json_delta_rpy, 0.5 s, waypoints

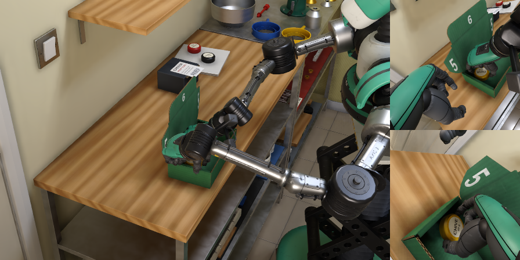R 544 162 887, 9 -13 -99, 99 10 8, 34, tips 15 13 124, 15 79 125, 6 46 63, -10 43 56, -22 42 51. L 536 301 993, -12 -25 -96, -72 69 -8, 22, tips 15 -21 124, 15 -73 125, 7 -43 74, -10 -40 66, -22 -39 60. Base. Camera 407 1335 1863, 9 -80 -59, -99 -13 2

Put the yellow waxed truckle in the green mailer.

{"right": {"position": {"x": 0.1, "y": 0.3, "z": -25.5}, "rotation": {"roll": 0.2, "pitch": 0.1, "yaw": 0.0}, "grip": 0.19, "thumb": {"thumb_x": -0.1, "thumb_y": 11.0, "thumb_z": -1.0}, "index": {"index_x": 1.0, "index_y": -10.0, "index_z": -1.0}, "middle": {"middle_x": 0.0, "middle_y": -0.4, "middle_z": 0.4}, "ring": {"ring_x": -0.3, "ring_y": -0.6, "ring_z": 0.1}, "little": {"little_x": 0.6, "little_y": -0.5, "little_z": 0.4}}, "left": {"position": {"x": -0.2, "y": -0.2, "z": -0.1}, "thumb": {"thumb_x": 0.0, "thumb_y": -0.6, "thumb_z": -0.2}, "index": {"index_x": -0.1, "index_y": -0.6, "index_z": 0.1}, "middle": {"middle_x": 0.0, "middle_y": -0.1, "middle_z": 0.2}, "ring": {"ring_x": 0.0, "ring_y": 0.0, "ring_z": -0.6}, "little": {"little_x": 0.1, "little_y": 0.0, "little_z": 0.1}}, "base": {"forward": 0.1, "left": -0.1, "turn_left": 0.0}}
